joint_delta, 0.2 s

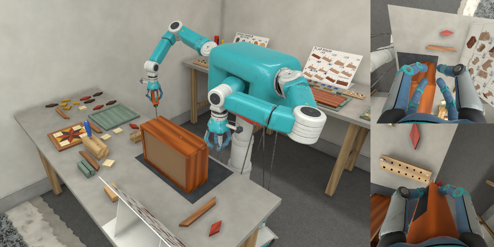R joints 53 104 -85 117 91 -56 -142, 297 -512 217, -2 0 -100, -97 24 2, 35, tips 0 -23 122, 24 0 122, 0 25 123, -24 0 122. L joints 71 65 -58 121 -87 95 133, 384 241 350, 1 0 -100, 46 89 1, 30, tips 0 22 123, 21 0 123, 0 -21 123, -21 0 123. Torso joints 625. Base. Camera 922 893 967, -44 -73 -52, -85 53 -2

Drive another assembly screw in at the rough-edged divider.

R501499501500500498501485t500533477i456499462m500454461r545499461 L500500500500500500500499t500500500i500500500m500500500r500500500 B500500500
